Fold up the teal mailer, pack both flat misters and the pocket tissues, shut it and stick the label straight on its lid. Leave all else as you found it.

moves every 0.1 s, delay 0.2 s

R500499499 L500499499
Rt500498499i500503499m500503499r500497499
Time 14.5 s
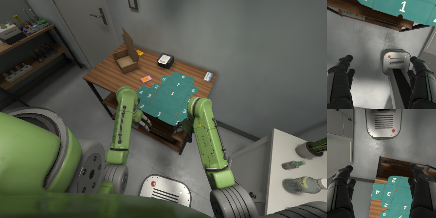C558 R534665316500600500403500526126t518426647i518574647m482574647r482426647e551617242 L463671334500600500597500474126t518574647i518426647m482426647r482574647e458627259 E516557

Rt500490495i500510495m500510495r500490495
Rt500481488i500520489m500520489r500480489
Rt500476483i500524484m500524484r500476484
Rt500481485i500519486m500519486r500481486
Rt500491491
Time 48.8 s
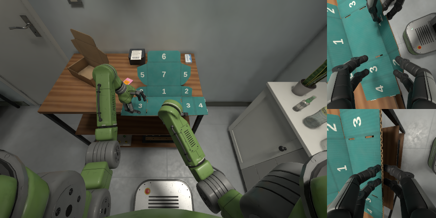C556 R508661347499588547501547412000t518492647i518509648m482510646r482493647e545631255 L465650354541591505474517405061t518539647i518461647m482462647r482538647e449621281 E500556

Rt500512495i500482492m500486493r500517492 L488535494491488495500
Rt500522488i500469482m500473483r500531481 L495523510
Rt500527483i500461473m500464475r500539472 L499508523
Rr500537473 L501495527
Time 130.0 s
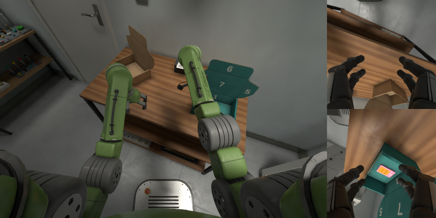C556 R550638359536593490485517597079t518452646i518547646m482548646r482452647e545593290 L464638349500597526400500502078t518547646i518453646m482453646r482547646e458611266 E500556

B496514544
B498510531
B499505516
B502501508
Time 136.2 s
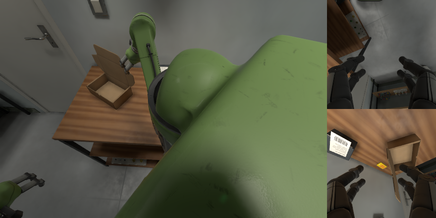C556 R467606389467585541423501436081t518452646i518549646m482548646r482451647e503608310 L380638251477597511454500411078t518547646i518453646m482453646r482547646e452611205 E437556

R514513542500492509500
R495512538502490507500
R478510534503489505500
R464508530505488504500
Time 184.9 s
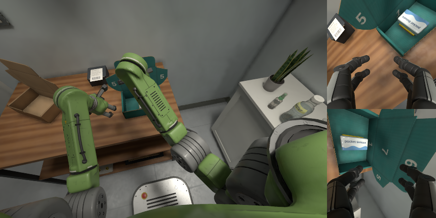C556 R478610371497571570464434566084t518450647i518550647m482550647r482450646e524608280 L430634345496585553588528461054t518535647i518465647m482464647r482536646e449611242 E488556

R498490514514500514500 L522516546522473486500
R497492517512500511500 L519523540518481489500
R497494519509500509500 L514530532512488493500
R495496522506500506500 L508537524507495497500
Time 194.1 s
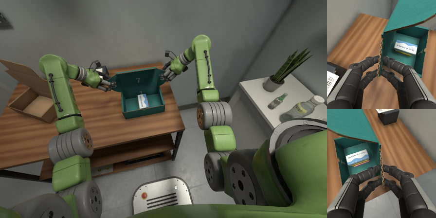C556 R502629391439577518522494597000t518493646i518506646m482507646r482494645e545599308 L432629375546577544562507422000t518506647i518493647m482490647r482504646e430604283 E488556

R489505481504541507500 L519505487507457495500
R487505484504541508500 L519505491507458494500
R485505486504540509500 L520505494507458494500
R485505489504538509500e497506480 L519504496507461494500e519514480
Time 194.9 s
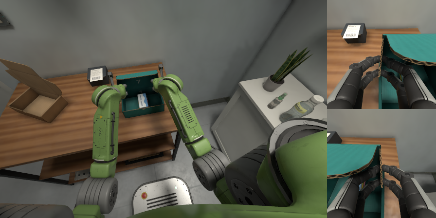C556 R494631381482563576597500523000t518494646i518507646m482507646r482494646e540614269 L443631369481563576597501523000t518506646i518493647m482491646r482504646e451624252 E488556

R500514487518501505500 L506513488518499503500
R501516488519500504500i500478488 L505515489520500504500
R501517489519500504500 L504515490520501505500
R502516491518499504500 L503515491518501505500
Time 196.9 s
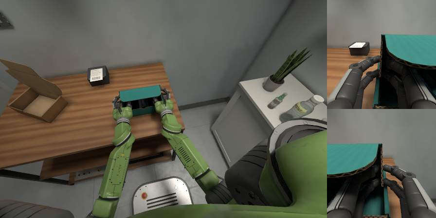C556 R496642373477514596597499523004t519491646i518511647m482511647r482491646e552632248 L445642361477514596597501524000t518505646i518492647m482491646r482505646e450637225 E488556

R507494470499500499500t500482500i500518500m500519500r500482501
R511492466495500491500m500512500
R515491471491500481500i500506500m500505501e516485483
R517491483485498470500i500502500r500497500e504491496
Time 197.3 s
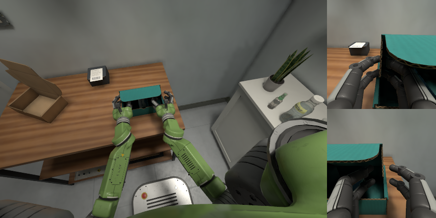C556 R498640364477516596597498523039t519472647i518528646m482529646r482474647e557631243 L445642361477514596597501523000t518505646i518492647m482491646r482505646e450637225 E488556

R516491494479495463500e489498512
R515490500476489461500e477500526
R515487503475484462500
R516483507475479466500 Lt499485492i501524487m501524486r501481490
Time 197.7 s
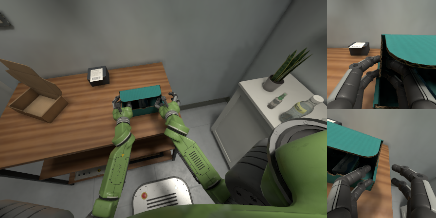C556 R505638358486545588587463532047t519469646i518531646m482531647r482469647e558627240 L445642361477514596597501523000t518505646i518492647m482491646r482505646e450637225 E488556

R517480510474475471500
R515477511475472479500e476475557
R511475510475470487500e481475563 Le500500500
R503471510476470499500e489470565 Le500501500
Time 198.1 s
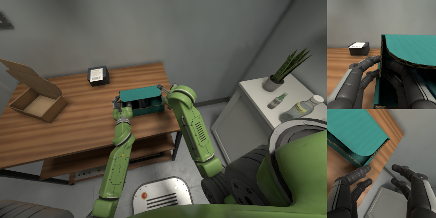C556 R512632360491577563549449571047t519468646i518531646m482531647r482469647e547621256 L445642361477514596597501523000t518506646i518492647m482492646r482505646e450637225 E488556

R493467510478471509500
R479467508480475516500e500461553 Le500501500
R466471503483479518500 L500500499
R454478500486482517500
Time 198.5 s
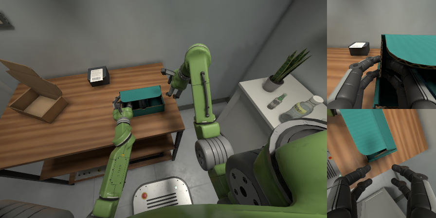C556 R511621363470591527512475596047t519468646i518531646m482531647r482469647e542609281 L445643361477514596597501523000t518506646i518492647m482492646r482505646e450638224 E488556

R447484497489485516500
R446493494493488513500e487496518
R449501491497491510500e485507510
R453508489499493507500e485514505 Le500498500
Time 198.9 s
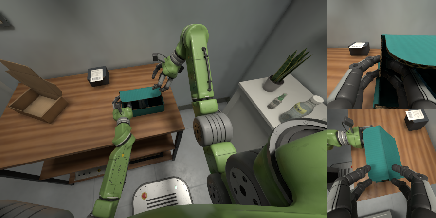C556 R491612363446584500491494599047t519468646i518531646m482531647r482469647e540596295 L445643361477514596597501524000t518506646i518493647m482492646r482505646e450638224 E488556

R455509489501494506500
R455511489501494506500
R458511489501495505500
R473507493501497503500
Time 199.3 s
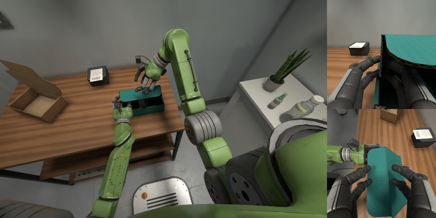C556 R472614359439579493481494598047t519468646i518531646m482531647r482469647e533599298 L445642361477514596597501523000t518506646i518493647m482492646r482505646e450638224 E488556

hold
hold
hold
hold
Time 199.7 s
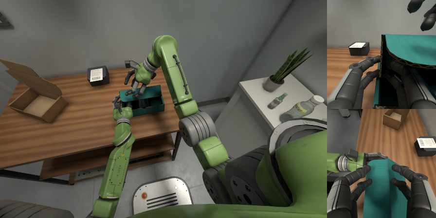C556 R462617357436577491477492597047t519468646i518531646m482531647r482469647e529602298 L445642361477514596597501523000t518506646i518493647m482492646r482505646e450638224 E488556

L500500499500501500500t500488494i501518491m501518490r501485493
L499500499t500496498i500507497m500507497r500495498
L499500500500501500500t500501500i500499500m500499500r500501500
Lt500501500
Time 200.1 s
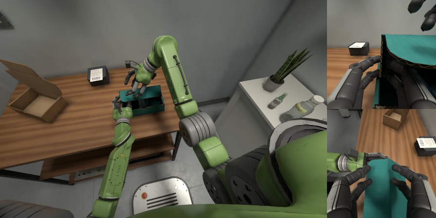C556 R462617357436577491477492597047t519468646i518531646m482531647r482469647e529602298 L445642361477514596597501523000t518506646i518492647m482492646r482505646e450637224 E488556

R500499499 Lt500501500i500498500m500498500r500501500
L500499499t500502500i500498500m500498500r500502500
L501499497t500506500i500494500m500494500r500507500
L502497493t500511499i500490499m500489500r500513499
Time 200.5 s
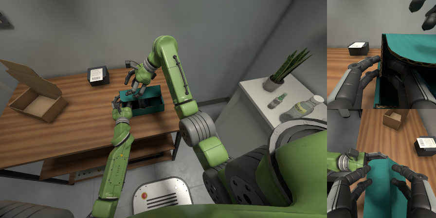C556 R462617357436577491478492597047t519468646i518531646m482531647r482469647e529602298 L445642361478514597598501522002t518508647i518490647m482489646r482508647e450637224 E488556

L505496481t500515500i500486500m500485500r500516500
L507494469499500501500t500517500i500483500m500482500r500518500
L505493465493500505500t500517500i500482500m500481500r500518500
L501492468485501511500t500517500i500482500m500481500r500518500
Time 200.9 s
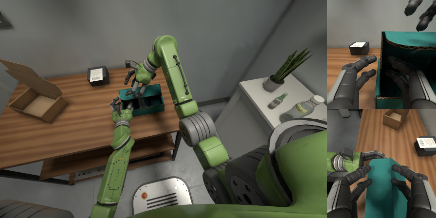C556 R462617356436577491477492597047t519468646i518531646m482531647r482469647e529602298 L446641356478514596598501522027t518522647i518479647m482477646r482521647e450637220 E488556

L496492479475502517500t500517500i500482500m500481500r500518500
Rr500499500 L492493489468505521500t500517500i500481500m500481500r500519500
L490494496464510522500t500517500i500482500m500483500r500518500
L488495499464514521500m500490500
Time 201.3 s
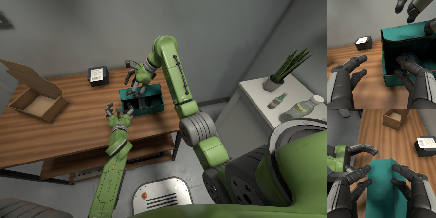C556 R462617357436577491477492597047t519468646i518531646m482531647r482469647e530602298 L446639345475535590596523517071t518544647i518457647m482454647r482543647e447631213 E488556

L485496502466519518500m500497500
L482498505467523514500
L481500507469526510500
L481500509471528506500e494483560
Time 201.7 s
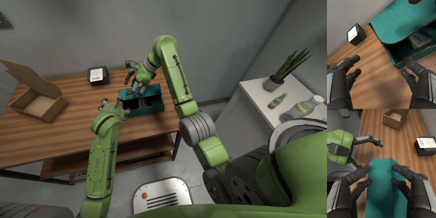C556 R462617357436577491478492597047t519468646i518531646m482531647r482468647e529602298 L440639344479569570584549477100t518558647i518442647m482442647r482558647e451624226 E488556

L483502511475529499500e487485561
Rr500500499e500501500 L485502514480529491500e480481558
L488504516485528482500
L490505518489527475500
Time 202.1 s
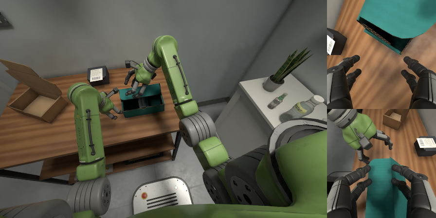C556 R462617356436577491478492597047t519468646i518531646m482531647r482468647e529602298 L433640348499590543563534430100t518558647i518442647m482442647r482558647e449617249 E488556

Rr500501500 L493506519494525471500
L497507521498523469500
L506512523503519468500
Rr500500501 L513514523506513469500e472497535
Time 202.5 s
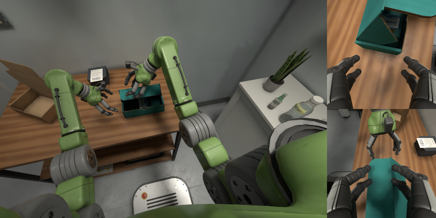C556 R462617356436577491478492597047t519468646i518531646m482531647r482469646e530603298 L430643355544587523538505408100t518558647i518442647m482442647r482558647e436607270 E488556

Re499501502 L514513514504506479500e485505521
L512509505
L510506501501500499500
L509507499
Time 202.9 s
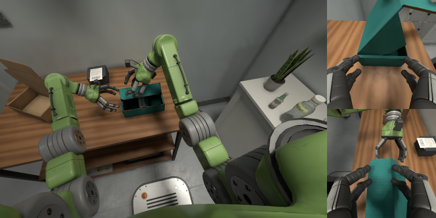C556 R463616356436577491477492597047t519468646i518531646m482531647r482469647e530602297 L435646363575564517522499402100t518558647i518442647m482442647r482558647e425602283 E488556

L507508500
L504510500
L502510500
L501510499
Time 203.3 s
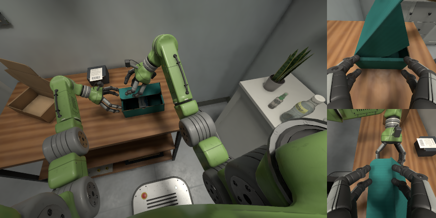C556 R462616356436577491477492597047t519468646i518531646m482532647r482469647e529602298 L437649363575564517522500402100t518558647i518442647m482442647r482558647e426604284 E488556

L502510498t500499500
L502510498t499498500
hold
Li500498500
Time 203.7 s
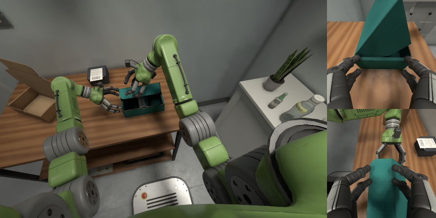C556 R462616357436577491477492597047t519468646i518531646m482532647r482469647e529602299 L437650364575563518522502402100t519559646i518443647m482442647r482558647e425605285 E488556

R500501501499500500500 Lt498497501
R499501506492500499500m500498499 Li500497500
R499501510487501497500 Li500497499
R499502508495501499500 Lt498497501
R500505502508500502500m500499500
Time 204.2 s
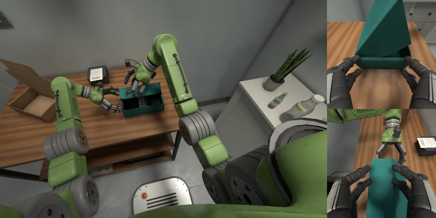C556 R462616358437577488477496597047t519468646i518531646m482532647r482469647e529600301 L437650365575563518522502402100t519559646i518443647m482442647r482558647e425605286 E488556

R502509494521500505500m500500501 Lt497495501i500496500
R502511490527500506500 Li500495500
R502515490527500506500m500501500 Lt497494501
R502519493522500505500 Li500496500
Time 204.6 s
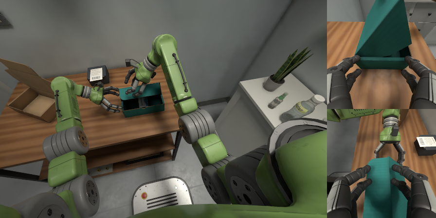C556 R462618358435576494478489597047t519468646i518531646m482531646r482469647e530604298 L437650364576563517522501402100t519560646i518443646m482442647r482558647e425605285 E488556

R501522497516500504500
R500522501512500502500
R499520504509500502500
R499517506507500502500
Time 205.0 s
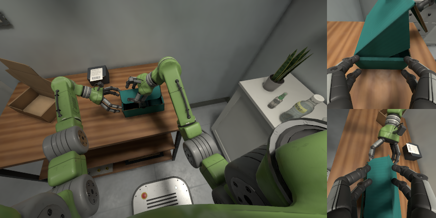C556 R463624357430569518480457588047t519468646i518531646m482532646r482469647e534619285 L437650365576563517522501402100t519558647i518442646m482442647r482558647e425605286 E488556

R499516505505500501500m500499500
R500516503 Lt497495501
R500516500502500500500 Li500496501
R501514498504500501500r500501499
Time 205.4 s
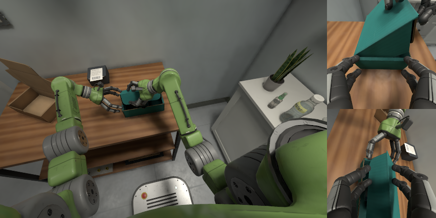C556 R462631358428565525481448583047t519468646i518531646m482532646r482468647e536624280 L437650365576563517522501402100t519558647i518442646m482442647r482558647e425605286 E488556

R501514495506500502500m500498501
R501515494507500502500r500502499 Li500496500
R501511497m500496500
Rr500504500
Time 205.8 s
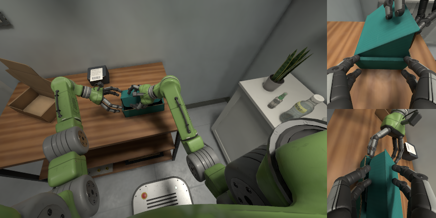C556 R462636357428563528482443580047t519468646i518531646m482533647r482467646e538628276 L437650365576563518522501403100t518558647i518442647m482442647r482558647e425605286 E488556

Rm500495500r500505500 Li500496499
Rm500495500r500506500
R500503502498500499500m500494500 Lt499494500i500498499m500502500r500498500
R499504504490500498500m500494499r500507499 L502507500t500490500i500506500m500508500r500492500
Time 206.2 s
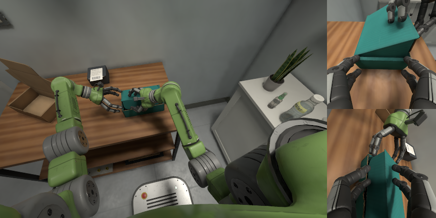C556 R463638356427561531483439578047t519468646i518531646m482533647r482466646e539630273 L437650365576563518522501403100t518558647i518442647m482442647r482558647e425605286 E488556

R499504505481500496500 L501502501t500487500i500511500m500511500r500489500
R503500502477500495500m500495499r500507499 L497494501i500513500m500511500r500489500
R508498496476500494500r500508499 L492485499t500492500i500513500m500511500r500489500
R512499495476500495500 L486474496t500496500i500512500m500512500r500488500
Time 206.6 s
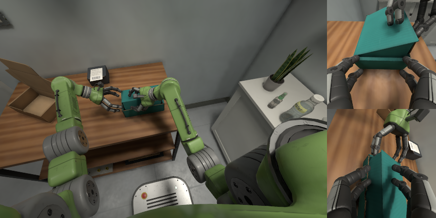C556 R463639356429566523481450585047t519468646i518531646m482531646r482466647e537627278 L437649365575563517522500402094t519553646i518443646m482449647r482551647e425604286 E488556

R514501497478500495500r500501500 L482470496502499503500t500497500i500512500m500512500r500488500
R516506500481500495500 L474481507511494514500t500495500i500512500m500512500r500488500
R516509502483500496500r500498500 L468496520520488526500t500493500i500512500m500512500r500488500
R511511501486500497500m500496500 L465505526526484532500t500489500i500512500m500511500r500489500
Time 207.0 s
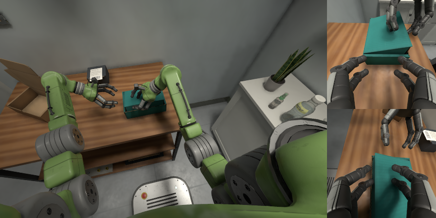C556 R467638354434575500478481596047t519468646i518531646m482532647r482473646e535618286 L432641363574565518523501403068t519544647i518460646m482463647r482537647e423600284 E488556

R505510501489500498500r500499500 L465506528528482533500t500488500i500510500m500506500r500494500
R501508500493500498500m500498500r500498500 L464506528529482533500t500488500i500505500m500504500r500496500
R501505499 L464507528530482532500t500495499i500507498m500509498r500491498
R501506498m500499500 L466510528531483531500t500485496i500524492m500525491r500475491
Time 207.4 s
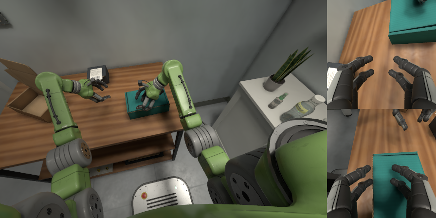C556 R471642354437576485478501597047t519468646i518531646m482529646r482471646e535613293 L416642374537576553533543416042t519532647i518474646m482475647r482525647e429612274 E488556

R501505498m500500501 L470513528530484530500t500497500i500500501m500499500r500501500
R501503498 L477513529526487525500t500492498i500507498m500505498r500495498
R501500499m500501500 L484513528520490519500t500504502i500488504m500487504r500513504
R500493499m500501500 L492509519512494511500i500492502
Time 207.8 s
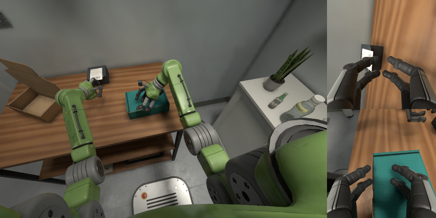C556 R471643354438577484478503597047t519468646i518531646m482529646r482469646e534613294 L401645387492554584521583449015t519519645i518489643m482490643r482510643e437627266 E488556

R500486499 L499504507
R500486499m500501500
Rm500501500
Rm500501500e500504502 Le500499501
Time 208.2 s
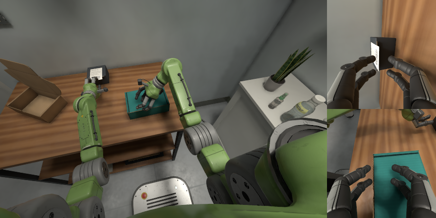C556 R471641354438577483478504597047t519468646i518531646m482530646r482469646e534611293 L396648395476535591509594466028t519523646i518478646m482479646r482521646e439631266 E488556

hold
hold
hold
hold
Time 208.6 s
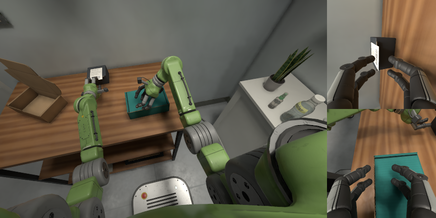C556 R471639354438577483478504597047t519468646i518531646m482531646r482469646e534612294 L396648395476535591509594467030t519523646i518477647m482478647r482522647e439631266 E488556

R501499498
hold
hold
hold
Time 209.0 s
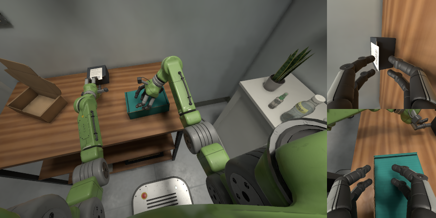C556 R471639354438577483478504597047t519468646i518531646m482531646r482469646e534612294 L396648395476534591509594467030t519523646i518477647m482478647r482522647e439631266 E488556

R509498509501500498500t500505500i500496500m500495500r500504500 L498499508500501500500t500495500i500505500m500505500r500495500
R518497519501499497500 L495500517
R522496524501499496500t500505500i500496500m500495500r500504500 L494500521t500495500i500505500m500505500r500495500
R522497524501499495500t500505500i500496500m500495500r500504500 L496501518t500495500i500505500m500505500r500495500
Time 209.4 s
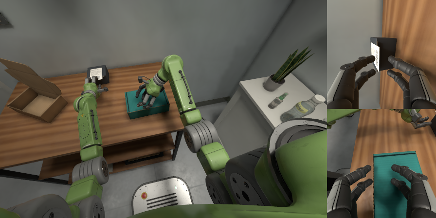C556 R473638357440578484478503597043t519471646i518530646m482529646r482471646e534611295 L395647398476534591509594467025t519520647i518479647m482480647r482520647e438630267 E488556

R522496523502499495500t500505500i500496500m500495500r500504500 L498499512t500495500i500505500m500505500r500495500
R521496522502499495500t500505500i500496500m500495500r500504500 L499499505t500495500i500505500m500505500r500495500
R521497522502499495500t500505500i500496500m500496500r500504500 L500498501t500495500i500505500m500505500r500495500
R520496523502499495500t500504500i500496500m500496500r500504500 Lt500495500i500505500m500505500r500495500
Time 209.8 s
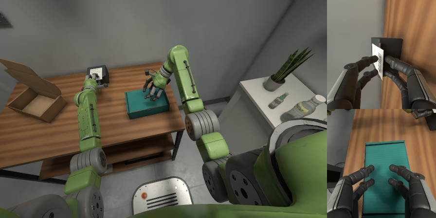C556 R482638366445582483476504597031t519477646i518525646m482523646r482476646e535605303 L393648404476534591509594467013t519514646i518485647m482486647r482515647e436627274 E488556

R519497524501499495500t500504500i500496500m500496500r500504500 Lt500495500i500505500m500505500r500495500
R516499525501499495500t500504500i500496500m500496500r500504500 Lt500495500i500505500m500505500r500495500
R512501526502499495500t500504500i500496500m500496500r500504500 Lt500495500i500505500m500505500r500495500
R508502525502499495500t500504500i500496500m500496500r500504500 L500499499t500499499i500503499m500503499r500498499
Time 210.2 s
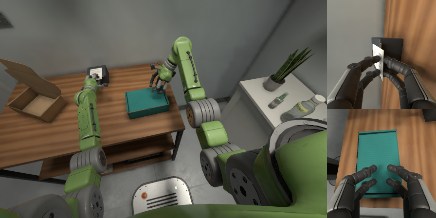C556 R490637377451586483475504597021t519483646i518520646m482518646r482480646e536599312 L393648404476535591509594467001t519508647i518491647m482491647r482509647e435626275 E488556

R503501515t500504500i500496500m500495500r500504500 Lt500496497i500508496m500508496r500493496
R501500505t500504500i500496500m500495500r500504500 Lt500492496i500512494m500512494r500489494
R500500499i500496500r500504500 Lt500491496i500512494m500513494r500487494
Ri500496500r500504500 Lm500512494
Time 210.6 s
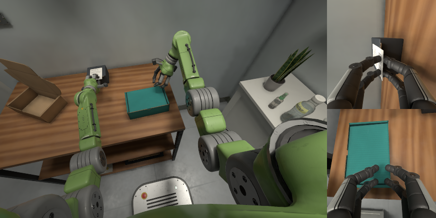C556 R493638385456588484473504596011t519488646i518516646m482513646r482485646e535594320 L393648404476535591509594467000t519507646i518493646m482493647r482507646e435626274 E488556

Ri500499500r500499500 L500498498
Rt500504499i500495498m500494498r500504498 L501489497r500489495
Rt500500501i500499500m500499500r500501500 L501478494m500512494
Rt500501500i500498500m500498500r500502500 L502470491
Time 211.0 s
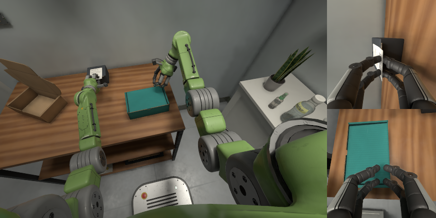C556 R493638385456588484474504596006t519490646i518512646m482510646r482488646e535594320 L393647404476534591509594467000t519506646i518493646m482493646r482506646e435626275 E488556

Rt500498500i500500501m500502501r500501501 L503466488t500494497i500512494
Rt500499500r500501501 L506465485
L510467482
L520473479
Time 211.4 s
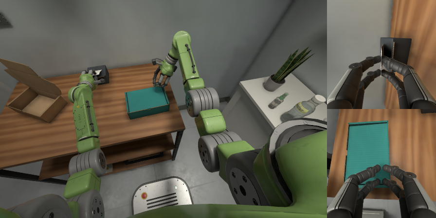C556 R493638385456588485474504596003t519491646i518510646m482508646r482490646e535594320 L394635401476534591509594467000t519505646i518493646m482493646r482505646e436625273 E488556

Rm500501500 L531481478
L543490478
L550496478
L554499478
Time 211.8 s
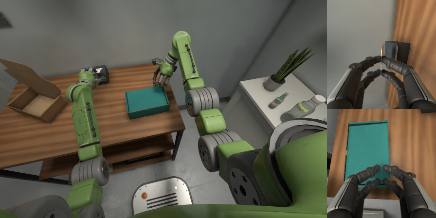C556 R493638385456588484474504596004t519490647i518510646m482510646r482490647e535594320 L403626392476535591509594467000t519505646i518493646m482493646r482505646e440626266 E488556

L554500478
L554500478
L554500478501500500500
L554500478
